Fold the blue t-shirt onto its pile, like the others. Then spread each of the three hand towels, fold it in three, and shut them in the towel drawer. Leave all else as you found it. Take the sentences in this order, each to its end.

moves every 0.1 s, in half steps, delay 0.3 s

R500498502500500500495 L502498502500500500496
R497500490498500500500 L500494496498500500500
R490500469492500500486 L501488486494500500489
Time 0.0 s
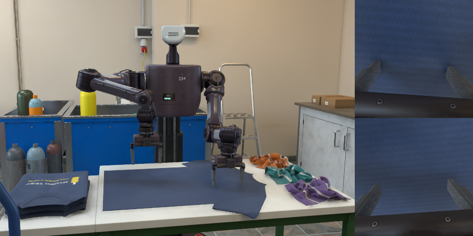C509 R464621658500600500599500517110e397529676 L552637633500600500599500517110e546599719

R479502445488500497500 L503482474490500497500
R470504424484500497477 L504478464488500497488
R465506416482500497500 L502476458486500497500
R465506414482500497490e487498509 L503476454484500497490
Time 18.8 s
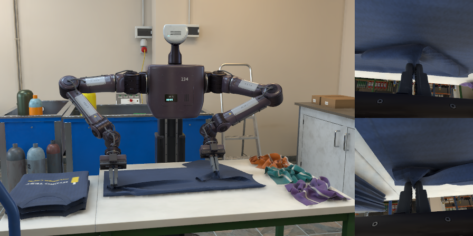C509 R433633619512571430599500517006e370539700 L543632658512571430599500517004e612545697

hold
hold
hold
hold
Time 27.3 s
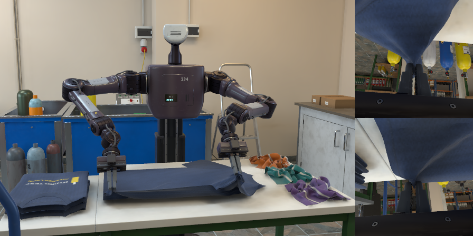C509 R438624583513569429598500517006e380540680 L556612586512572431598500517004e600561691

R502506494504500500500e513494481 L507538474504500500500
R502506496e515496481 L505536478504500500500
R500504496 L505528484504500502500
R500504500 L502516492
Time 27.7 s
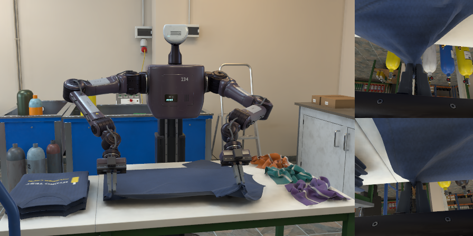C509 R438626581512571431599500517006e382540677 L557620579512575435598500517004e595562687

R502500502 L502506500500500500500
hold
L502498502
hold
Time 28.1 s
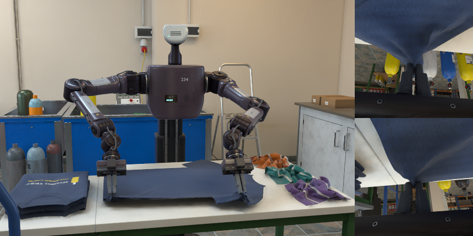C509 R438628580512572431599500517006e382540676 L557626575511577437599500517004e592563685

hold
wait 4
R502494506 L501488510498500500500
R502490508498500500500 L501476518496500500500
R501486512496500500500 L499466526494500500500
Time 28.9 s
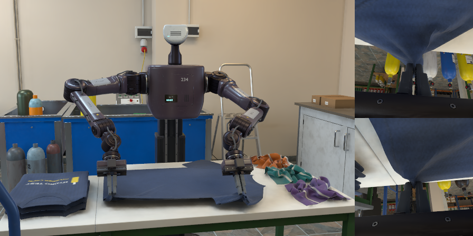C509 R438628580512572431599500517006e382540676 L557626575511576437599500517004e592563685

R501484516494500500500 L498462534492500500500e523490515
R501482516494500500500 L496460538492500498500
R503484516494500500500 L496462538492500498500
R503486516494500498500 L496466540492500500500
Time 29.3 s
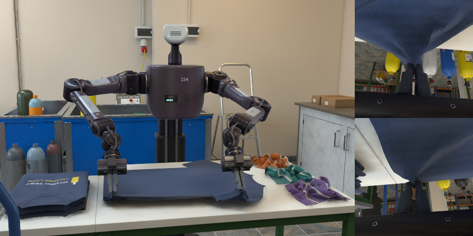C509 R438626581512570430599500517006e381539678 L557620579511574434599500517004e597562688

R501490518494500498500 L496470542492500500500
R501490520494500500500 L493472546490500497500
R501490520494500500500 L493474548490500497500
R501490518492500500500 L493476548490500497500
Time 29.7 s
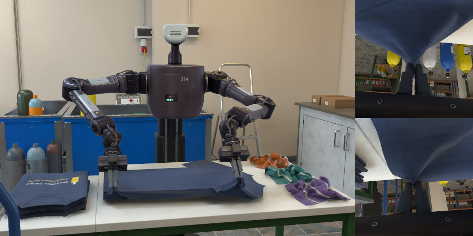C509 R439623585513567427599500517006e378539682 L556613587512570429599500517004e604561694

R501492518492500500500 L495478548490500499500e523490525
R501494518494500498500 L495482550490500499500
R499494520494500498500 L493484550490500497500
R499494520494500500500 L493488552490500497500
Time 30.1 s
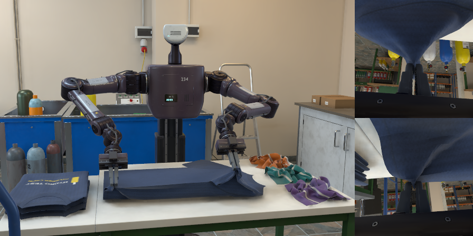C509 R439621589513563424599500517006e376539685 L554607598513564424599500517004e609560700

R499496520494500500500 L493490550488500497500
R501498520494500500500 L493494550488500497500
R501498520492500500500 L493500550488500497500
R499500520492500498500 L491504550486500499500
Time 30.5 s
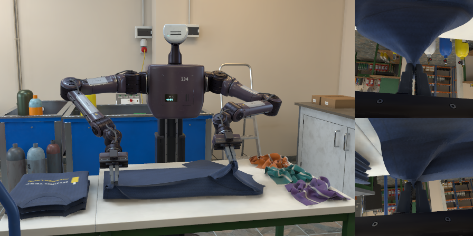C509 R438620592513560421599500517005e374539689 L553604608514558420599500517004e614558707

R499500518492500498500 L491508548488500499500
R499500516494500500500 L493510544488500499500e496448472
R499502516494500500500 L492512540488500499500e479448445
R499502514494500500500 L498514536490500497500e464450432
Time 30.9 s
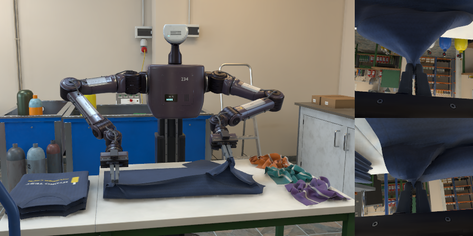C509 R438621596514555418599500517005e373540691 L551605619515550415599500517004e618550709

R499502512494500500500 L496514530492500498500e454462427
R499500510 L499510524494498500500e454478437
R499502510496500498500 L485508519496502502500e472542470
R499500510 L487508519494502502500e493608516
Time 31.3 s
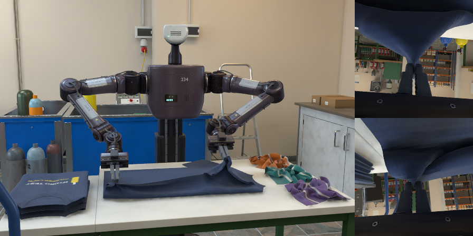C509 R438621599514552416599500517005e373541692 L549607627514544411599500516004e611539696

R501502512496500500500 L501512524492498500500e503640552
R502498508 L499510522492498502500e506632578
R502500508496500500500 L499510516494498500500e506614597
R500502508 L517508513492496496500e504590600
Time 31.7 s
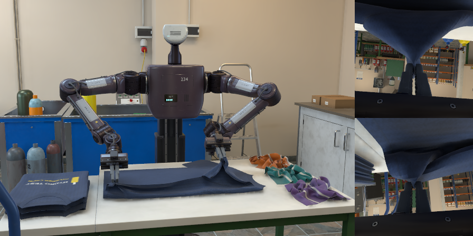C509 R437622601515549414599500517005e372541693 L547609631513541409599501515004e608557697

R500502506498500500500 L521508513492496496500e500552566
R500502506498500500500 L509508513494498498500e496526530
R500502508496500500500 L499508512494500498500e493518514
R499504510494500500500 L497518518490500497500e489526521
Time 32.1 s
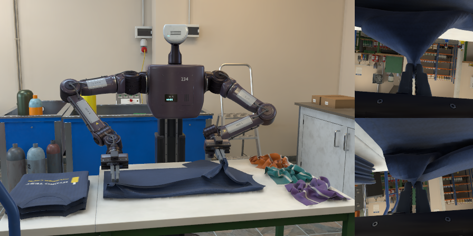C509 R437622602515547413599500517005e373542693 L548612634516536408599500517004e609576715

R497506514494500500500 L496530528486500497500e484538537
R497506516494500500500 L498528528488500499500e486534537
R499504512494500500500 L497518518492500500500e491522525
L498508508
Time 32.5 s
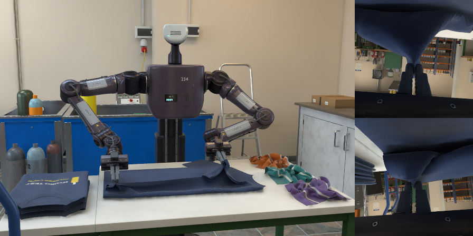C509 R437623604515545412599500517005e373543692 L548615637516530406599500517004e606582721

L500502504
L502500502
hold
hold
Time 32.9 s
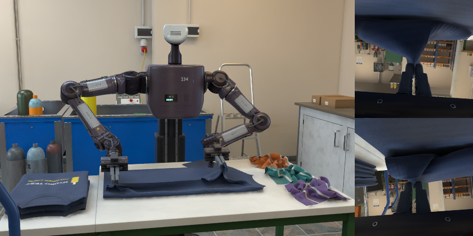C509 R437625606515542411599500517005e373544691 L548619640516526405599500517004e605585724

hold
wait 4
L500502506
R502500504 L499504510502500500500e499506514
R500500506 L499506516504500500500e499508522
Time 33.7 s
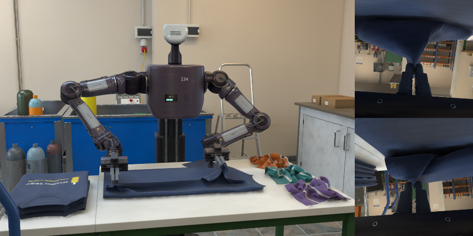C509 R437625605515542411599500517005e373544691 L548619640516526405599500517004e605585724

R500500506 L499506518504500500500e499506520
Re500506504 L499504516e499506516
R502500504500500500540 L499502510502500502540e499504514
L500500506502500502540
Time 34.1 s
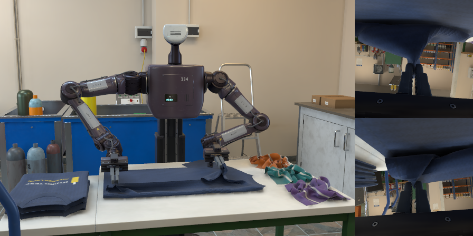C509 R437625606515542411599500517005e373544692 L547620642516528405599500517004e605586728

L500500504500500500540
L502500502500500500540
L502500502500500500533
hold
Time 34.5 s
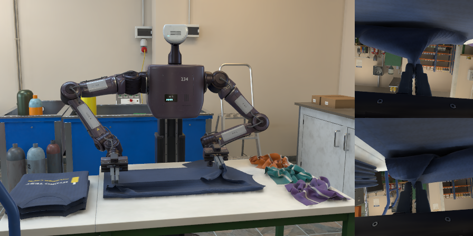C509 R437625606515542411599500517008e373545692 L547621644516529406599500517012e604587730

hold
hold
hold
hold
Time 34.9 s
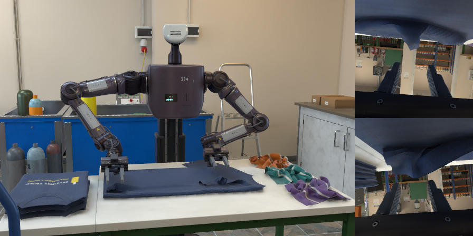C509 R437625606515542411599500517045e373545692 L547621644516529406599500517045e604587730

R500498504 L500498504
R499500516506500500500 L497498514506500500500
R496500532512500503500 L497496526512500503500e503502518
R491498548518500503500 L496492536520500505500e502502530
R491498556522500503500 L493490544526500505500e500504534
R493494550526500503500 L496486536528500504500e494508528
R496490540528500506500 L499484524528500504500e489512521
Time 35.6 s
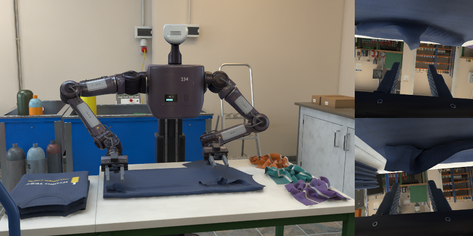C509 R436625611515548414599500517045e371542698 L547620647516536408599500517045e605587734

R496482532528500506500 L501482516528500506500e485516513
R496480528526500505500 L501488510518500503500e488512505
R497486518516500503500
R498492508
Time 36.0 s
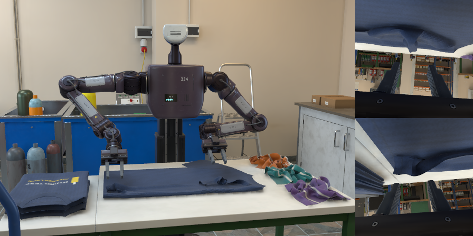C509 R434624621513564424599500517045e367537708 L546617654514555418599500517045e603589739

R500498502502500500500
hold
hold
R502498502 B499500500
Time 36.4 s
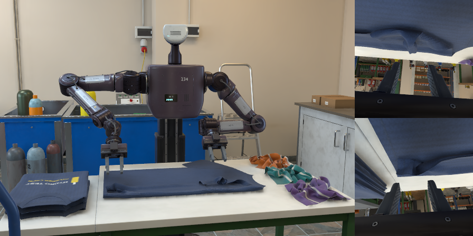C509 R434622624512571431599500517045e367536711 L546616655514559421599500517045e602590739

B490500500
B476500500
B465500500
B465500500
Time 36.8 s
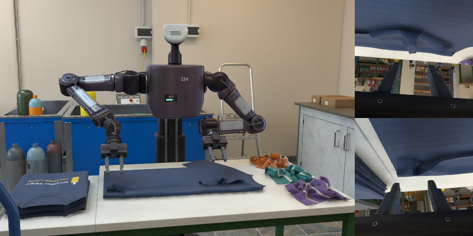C509 R434622624512572431599500517045e367536712 L546617655514559421599500517045e602590741

L500496506 B475500500
hold
hold
hold
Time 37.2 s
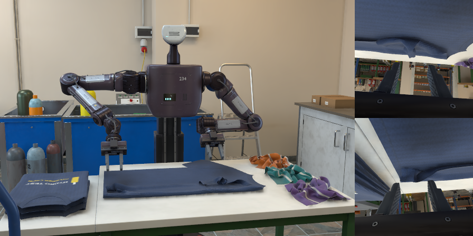C509 R431621639512571431599500517045e364536726 L543616670514559420599500517045e600590754

hold
hold
hold
hold
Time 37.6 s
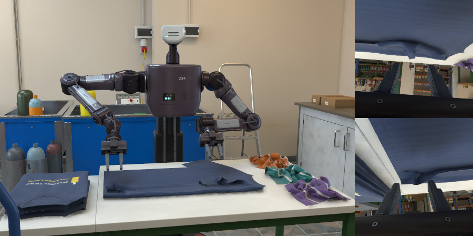C509 R431622637512572432599500517045e365536725 L543617668514559421599500517045e600590754

hold
hold
hold
L503496484504500500500e498502498
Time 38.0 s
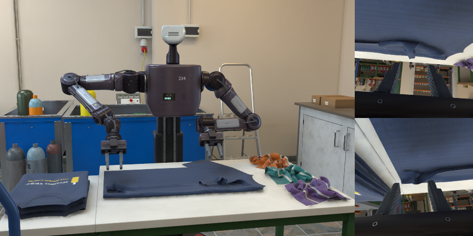C509 R431621639512572431599500517045e364536725 L543616670514559420599500517045e600590754

L506494464508500502500e498502496
L509492446512500503500e498502498
L510488436514500503500e479520519
L512488435514500503500e438548534
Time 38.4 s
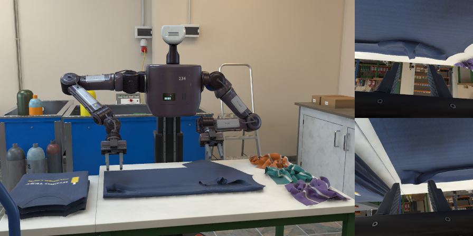C509 R431621638512572431599500517045e364536725 L543616666514561422599500517045e599590754

L516490435516500503500e400568524
L516490439514500503500e392562500
L511492455510500503500e415542485
L506494472506500502500
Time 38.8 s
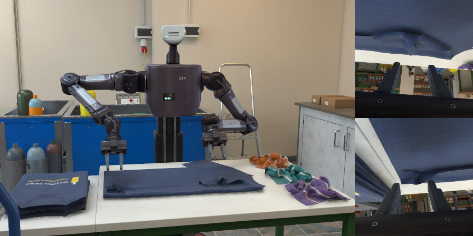C509 R431622638512572431599500517045e364536725 L546614652513569429599499517045e587599757

hold
L502498500
hold
hold
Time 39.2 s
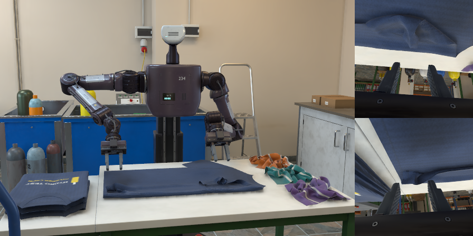C509 R431622638512572431599500517045e364536725 L548613643512574434599500517045e576604754

hold
Le504500504
Le510496507
Le512496507
